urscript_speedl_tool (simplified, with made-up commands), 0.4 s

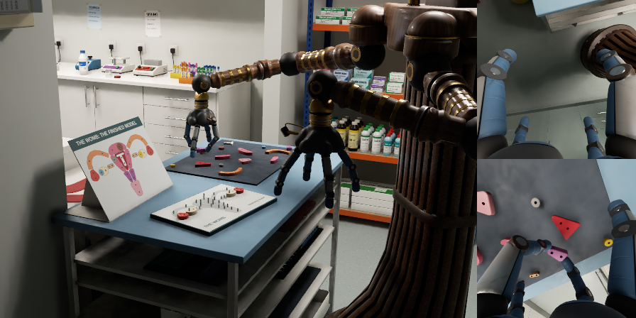R -156 698 2505, -1 100 1, -97 -1 23, 36, tips 0 -28 178, 127 0 171, 0 28 178, -126 0 172. L 221 539 1536, 0 100 0, -16 0 99, 195, tips 0 110 179, 110 0 179, 0 -110 179, -110 0 179. Base. Camera 774, 0 29 96, 100 -1 0

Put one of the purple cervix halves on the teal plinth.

right: speedl(in_tool([0.258, -0.116, -0.003, 0.00, 0.01, 0.25]), a=5)
right: rq_move(227)
right: set_thumb([0.000, 0.000, 0.000])
right: set_index([0.000, 0.000, 0.000])
right: set_middle([0.000, 0.000, 0.000])
right: set_ring([0.000, 0.000, 0.000])
left: speedl(in_tool([0.000, -0.001, 0.001, 0.00, 0.00, 0.00]), a=5)
left: rq_move(0)
left: set_thumb([0.000, 0.000, 0.000])
left: set_index([0.000, 0.000, 0.000])
left: set_middle([0.000, 0.000, 0.000])
left: set_ring([0.000, 0.000, 0.000])
set_base([0.000, 0.000, 0.000])
